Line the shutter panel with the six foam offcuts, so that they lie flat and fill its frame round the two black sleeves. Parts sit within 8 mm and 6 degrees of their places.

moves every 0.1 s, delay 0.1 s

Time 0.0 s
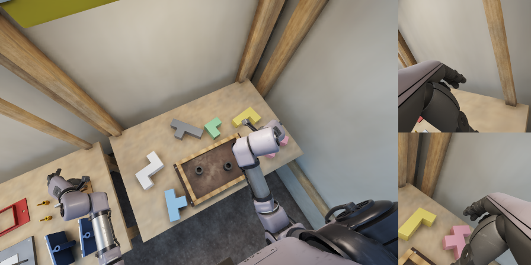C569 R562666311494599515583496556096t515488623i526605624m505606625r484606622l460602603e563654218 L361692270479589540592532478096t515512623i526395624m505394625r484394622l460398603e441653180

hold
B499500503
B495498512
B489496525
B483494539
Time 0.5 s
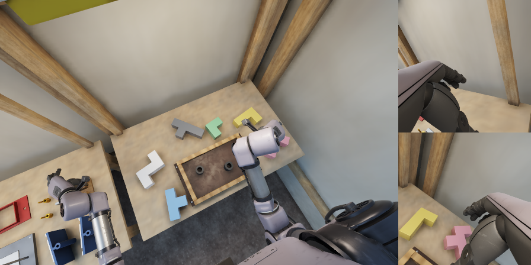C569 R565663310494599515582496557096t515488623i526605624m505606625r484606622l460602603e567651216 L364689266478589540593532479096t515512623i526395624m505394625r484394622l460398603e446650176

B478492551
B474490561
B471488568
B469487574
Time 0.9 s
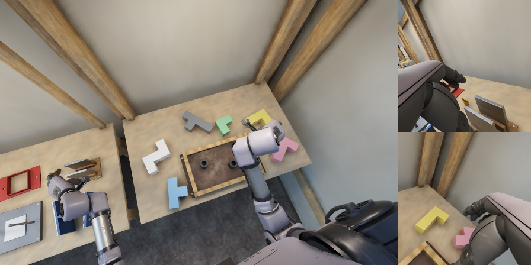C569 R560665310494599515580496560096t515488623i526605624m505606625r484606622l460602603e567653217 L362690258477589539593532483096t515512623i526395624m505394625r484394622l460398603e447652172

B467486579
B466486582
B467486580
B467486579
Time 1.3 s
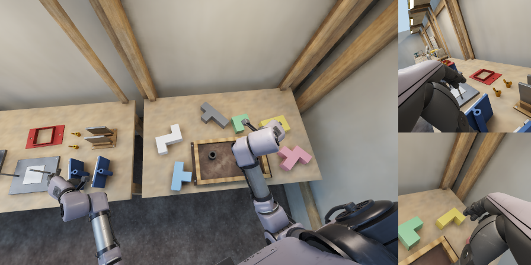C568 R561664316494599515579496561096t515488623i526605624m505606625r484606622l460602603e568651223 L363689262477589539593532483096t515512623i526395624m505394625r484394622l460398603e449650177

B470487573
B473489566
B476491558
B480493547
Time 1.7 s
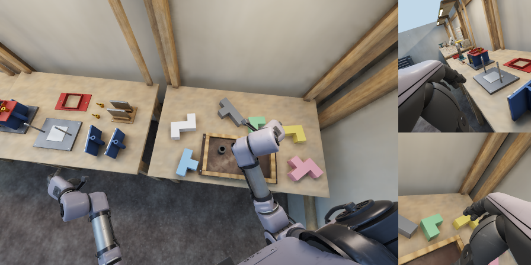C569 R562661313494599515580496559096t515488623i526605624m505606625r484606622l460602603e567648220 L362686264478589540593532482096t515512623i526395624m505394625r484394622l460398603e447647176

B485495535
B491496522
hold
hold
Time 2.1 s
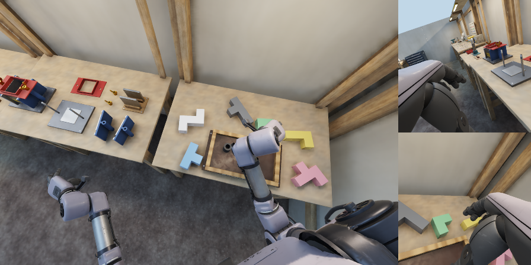C568 R564664314495599515583496556096t515488623i526605624m505606625r484606622l460602603e565652221 L363690273479589540592532478096t515512623i526395624m505394625r484394622l460398603e443651182

hold
hold
hold
hold
hold
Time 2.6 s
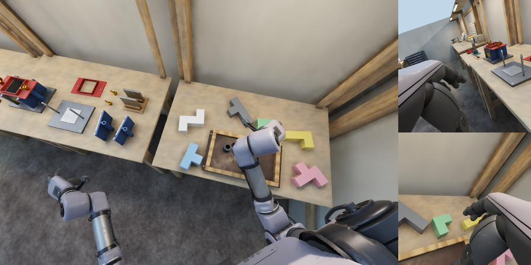C568 R564664314495599515583496556096t515488623i526605624m505606625r484606622l460602603e565652221 L362690274479589540592532477096t515512623i526395624m505394625r484394622l460398603e443651183

R500504500e500504500 L500504500e500504500
R500512500e500512500 L500512500e500512500
R500520500e500520500 L500520500e500520500
R500526500e501523499 L500526500e500523500
R500528500e501522497 L500528500e500523501
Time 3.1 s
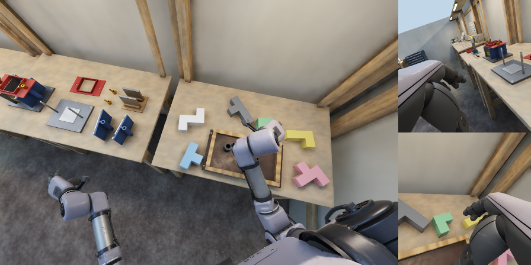C569 R563663309494599515583496556096t515488623i526605624m505606625r484606622l460602603e565652216 L362688268479589540592532478096t515512623i526395624m505394625r484394622l460398603e443651177

R500525500e501521498 L500525500e500522500
R500521500e500521500 L500521500e500521500
R500520500e500521501 L500520500e500521500
R500521500e500521500 L500521500e500521500
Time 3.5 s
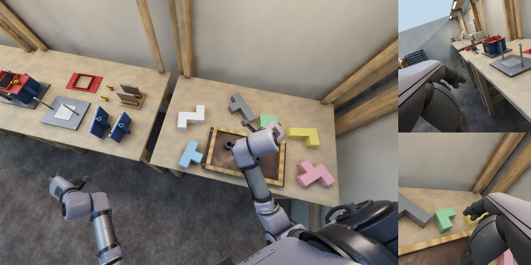C569 R566671311495599515583496556096t515488623i526605624m505606625r484606622l460602603e568658217 L365696270479589540592532478096t515512623i526395624m505394625r484394622l460398603e446657180

R500521500e500521500 L500521500e500521500
R500518500e499521501 L500519500e500521500
R500513500e498522504 L500514500e500521499
hold
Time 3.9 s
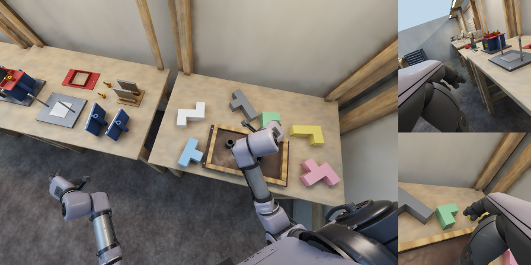C567 R566665316495599515583496556096t515488623i526605624m505606625r484606622l460602603e567652223 L365690276479589540592532477096t515512623i526395624m505394625r484394622l460398603e445651185

hold
hold
hold
hold
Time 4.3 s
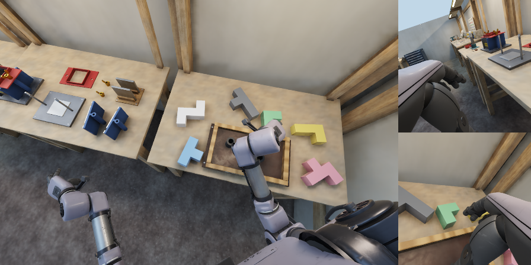C569 R566663316494599515583496556096t515488623i526605624m505606625r484606622l460602603e568651223 L365689274479589540592532478096t515512623i526395624m505394625r484394622l460398603e446650183

hold
Rr500497501
Rr502477499l503488505 L500500500
Rr505443480l509458503
Rr504441455l512439479
Rr502463450l509453455
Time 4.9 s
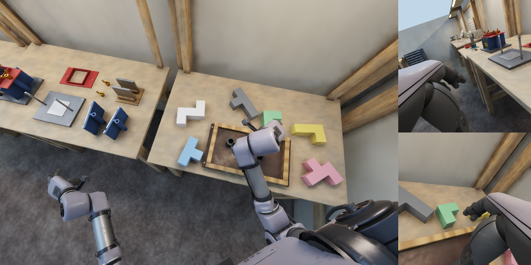C569 R566663316494599515583496556096t515488623i526605624m505606625r489550601l470557604e568652223 L365689274479589540592532478096t515512623i526395624m505394625r484394622l460398603e446650184

Rl503480457
Rr500499489
Rr500500495l500500493
R503500503t500502501i500498501m500498500r500501496l500500497
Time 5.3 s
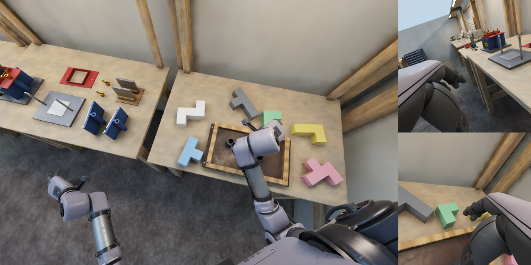C569 R566663316494599515583496556096t515488623i526605624m505606625r489539569l473537561e568652223 L365689274479589540592532478096t515512623i526395624m505394625r484394622l460398603e446650184

R512500513t500506501i499495501m500494500
R523500524t500509501i499491501m500491500
R533500533t500510501i499490500m500490500
R538499538t500506500i499491500m500490500
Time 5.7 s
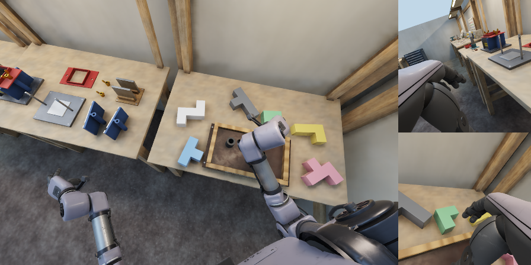C569 R575664324494599515583496556084t515497624i525595626m505597625r489540566l473537560e586650233 L365689274479589540592532478096t515512623i526395624m505394625r484394622l460398603e446650184

R539499539t500505500i500497500m500495500
R539499540500497500500t500501500m500499500
R534500534501490501500t500512501i500494500m500495500r500500499l500500499
R531500529501484501500t500502500i500499500m500498500r500500501l500501500
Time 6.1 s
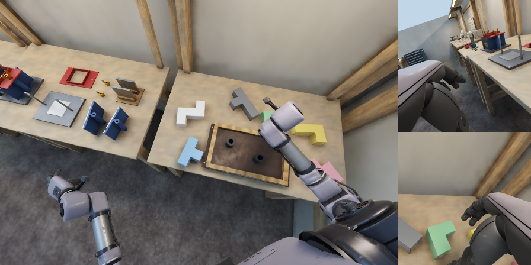C569 R590664340493599515579496561073t515503625i524591626m505591625r489540566l473537559e618634249 L365689274479589540592532478096t515512623i526395624m505394625r484394622l460398603e446650183

R527502525501481502500t500506500i500499500m500497500r500500499
R524505524501481502500t500496499i500502500m500501500r500500501l500500501
R521511523501481502500
R518517521500480503500
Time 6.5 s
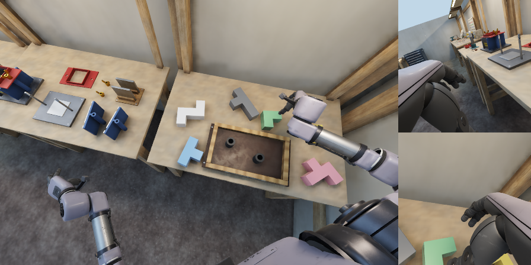C569 R600666350488598514561497579070t515504624i524590626m505590625r489540566l473538560e642598262 L365689274479589540592532478096t515512623i526395624m505394625r484394622l460398603e446650183

R516522518500480503500
R516526515500480503500
R513532511500480503500
R509534509500480502500
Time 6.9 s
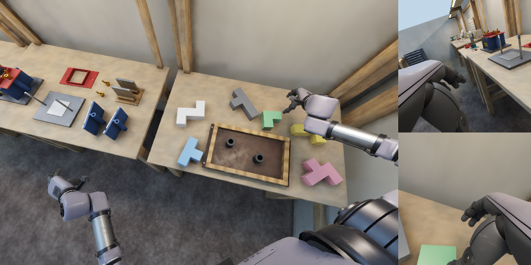C569 R607676356480598508538500593072t515503624i524590626m505590625r489540567l473538560e642598261 L365689274479589540592532478096t515512623i526395624m505394625r484394622l460398603e446650183

R506533508501481502500
R504533505501482502500
R503530503500484501500
R501526502500487500500
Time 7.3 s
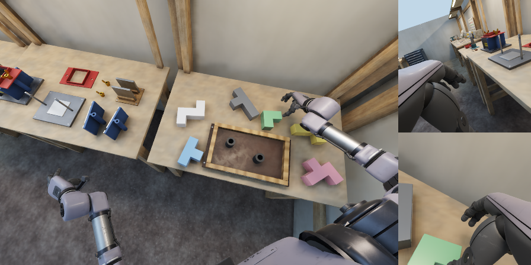C569 R609689358476597503513500599072t515503624i524590626m505590625r489540567l473538560e635613258 L365689274479589540592532478096t515512623i526395624m505394625r484394622l460398603e446650184

R500522502500492500500
R500518500
R500510499500499500500
hold
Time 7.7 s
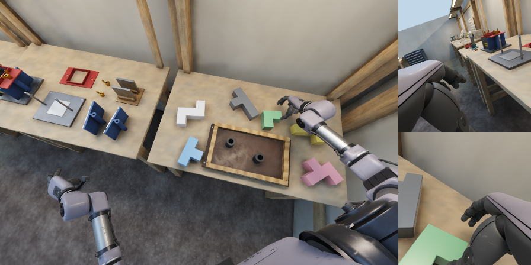C569 R609696359476597501506500600072t515503624i524590626m505590625r489540567l473538560e630619258 L365689274479589540592532478096t515512623i526395624m505394625r484394622l460398603e446650184

hold
R500500501
hold
R501508500t500505500i500498500m500497500
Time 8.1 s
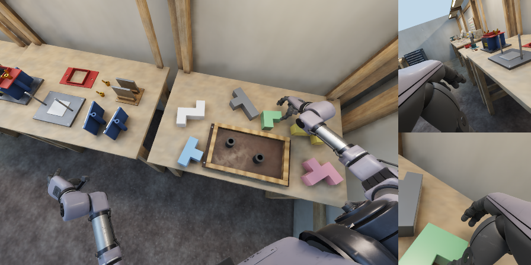C569 R609696359476597501506500600072t515503624i524590626m505590625r489540567l473538560e630619258 L365689274479589540592532478096t515512623i526395624m505394625r484394622l460398603e446650184

R502520499t500507500i500497500m500495500
R501528498i500496500m500495500
R500524498t500505500i500496500m500495500
R500515500t500505500i500496500m500495500
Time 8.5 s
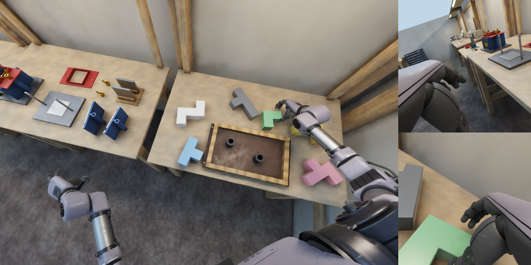C569 R609705358476597501506500600060t515510624i524586626m505584625r489540567l473538560e624626258 L365689274479589540592532478096t515512623i526395624m505394625r484394622l460398603e446650184

Ri500496500m500495500
R500501500t500504500i500496500m500495500
Rt500504500i500496500m500495500
Rt500504500i500496500m500495500
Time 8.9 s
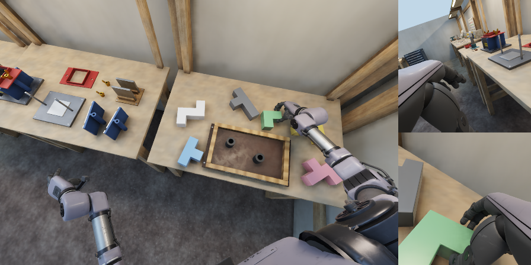C569 R609707358476597501506500600049t515515624i524581626m505578625r489540567l473538560e623627258 L365689274479589540592532478096t515512623i526395624m505394625r484394622l460398603e446650184

Rt500504500i500495500m500495500
Rt500499500i500495500m500500499
Ri499494500m500501500
Ri499494500
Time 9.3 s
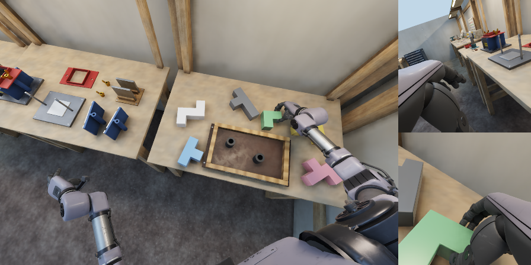C569 R609707358476597501506500600047t515514624i523576626m505577625r489540567l473538560e623627258 L365689274479589540592532478096t515512623i526395624m505394625r484394622l460398603e446650184

R500497500t500505500i500499500m500497500r500500499l500500499
R500491500t500511499i500498499m500495499r500500497l500500498
R501484500t501515498i500496498m500494498l500500497
R501477501t501512499r500500497
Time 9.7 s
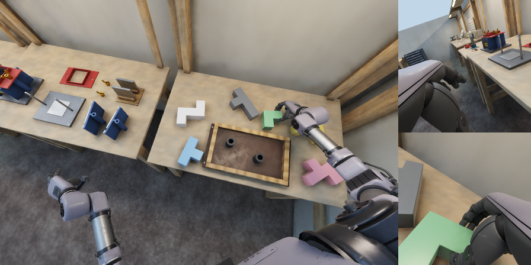C569 R609703358476597501506500600044t515516624i523575625m505575625r489540564l473538558e626625258 L365689274479589540592532478096t515512623i526395624m505394625r484394622l460398603e446650184

R500470500t501512498i499493499m500494498r500500497l500500498
R498464499m500494499r500500497l500500498
R489463495500501500500r500500497l500500498
R474466489500502500500
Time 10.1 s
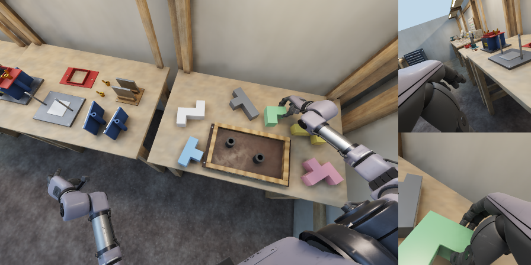C569 R608689358476597502506500600043t515517624i523575625m505575625r489540560l473538555e635613258 L365689274479589540592532478096t515512623i526395624m505394625r484394622l460398603e446650183

R461476483500503500500r500501497l500500498
R453485480500504501500
R450493479500505501500r500501498l500501498
R448498478500504501500
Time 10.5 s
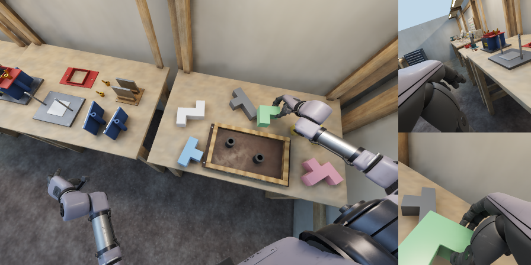C569 R590682350477597503512500599043t515517624i523575625m505575625r488541557l473538553e635615253 L365689274479589540592532478096t515512623i526395624m505394625r484394622l460398603e446650184

R449500478500504500500r500501499l500501498
R449500478500504500500
R449500478500504500500
R450501479500503501500r500501499l500501499
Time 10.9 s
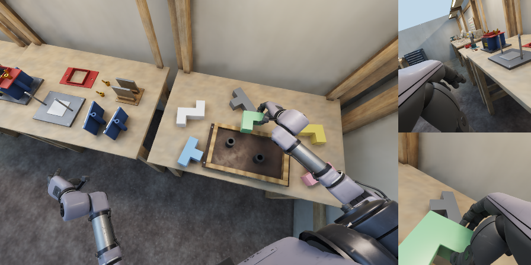C569 R569682341477597505518499598043t515517624i523575625m505575625r488542557l473539551e615637241 L365689274479589540592532478096t515512623i526395624m505394625r484394622l460398603e446650184

R453502480500503500500
R458503482499503500500
R465505485499503500500
R472505488
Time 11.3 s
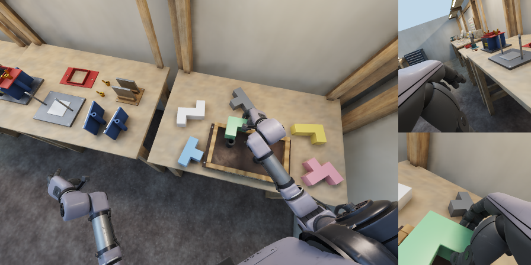C569 R552683334477597506522500597043t515517624i523575625m505575625r488543556l472540551e588650232 L365689274479589540592532478096t515512623i526395624m505394625r484394622l460398603e446650184

R479507491
R487509495
R495508498
hold
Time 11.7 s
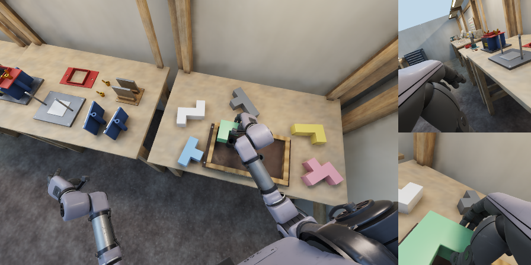C569 R546686331477597506523500597043t515517624i523575625m505575625r488543556l472540551e578651228 L365689274479589540592532478096t515512623i526395624m505394625r484394622l460398603e446650184

R500501499
hold
R500500500
R500502501500500502500
R501504501500500504500
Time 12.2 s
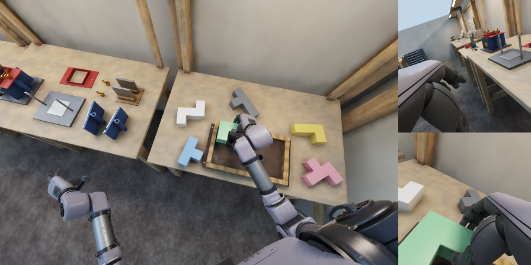C569 R546686331476597506523500597043t515517624i523575625m505575625r488543556l472540551e578651228 L365689274479589540592532478096t515512623i526395624m505394625r484394622l460398603e446650184

R502508500500499505500
R501512499t502512499l500501500
R501516499500500501500
R500518499
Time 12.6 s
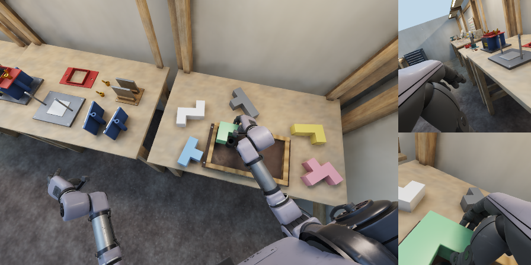C569 R546691331472596505522501598043t516517624i523575625m505575625r488543556l472540551e581651227 L365689274479589540592532478096t515512623i526395624m505394625r484394622l460398603e446650184

R501518499
R501514499
R499510501
R498508503
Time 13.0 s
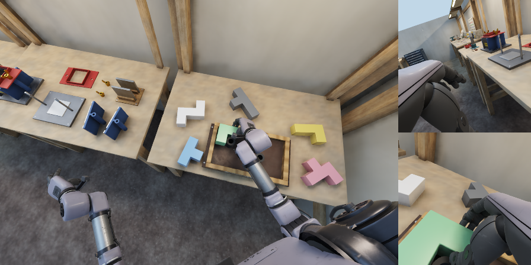C569 R546697331472596505522501598043t516517624i523575625m505575625r488543556l472541551e581651226 L365689274479589540592532478096t515512623i526395624m505394625r484394622l460398603e446650184

R498505504
R499503502
hold
R500500500
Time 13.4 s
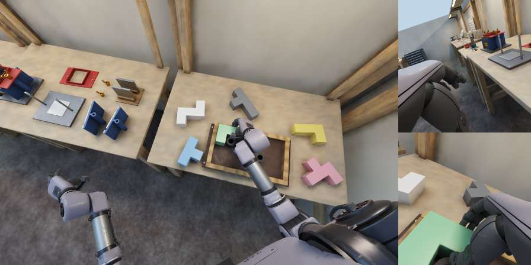C569 R546699332472596505522501598043t516517624i523575625m505575625r488543556l472541551e580651227 L365689274479589540592532478096t515512623i526395624m505394625r484394622l460398603e446650184

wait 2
R500501500t500506500i500497500m500497500
Rt499500500i500500501m500499500
Rt500499500i500501500m500501500
hold
Rt500499500i500501500m500501500
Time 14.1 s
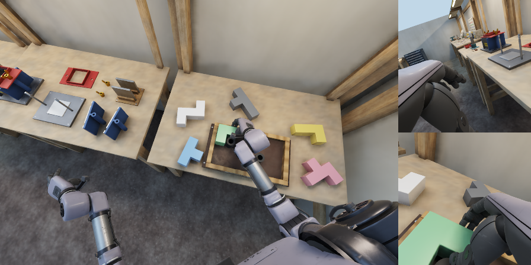C569 R546699332472596505522501598046t515515625i523576626m505576625r488543556l472541551e580651227 L365689274479589540592532478096t515512623i526395624m505394625r484394622l460398603e446650183

R499499500t500498500i500501500m500501500
R497487499500497501500t500494500i500505500m500505500
R494474498500494502500t500491500i501508500m500509500r500498505l500498504
R489472498501489503500t500491500i501510500m500511500r500497506l500499504
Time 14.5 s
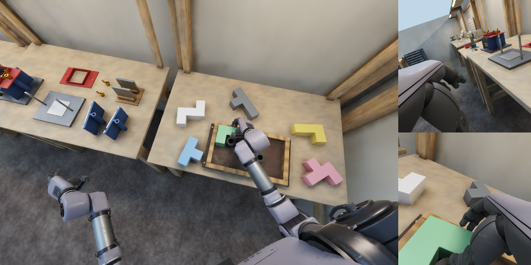C569 R545695331471596504520501598053t515512625i523580626m505580625r488543556l472540551e581651228 L365689274479589540592532478096t515512623i526395624m505394625r484394622l460398603e446650184

R482479497501484504500t500493500i501509500m500509500r500497507l500499504
R477487495500481505500r500499505l500499504
R474490495500480506500r500500504l500499504
R473493495500480506500l500499503
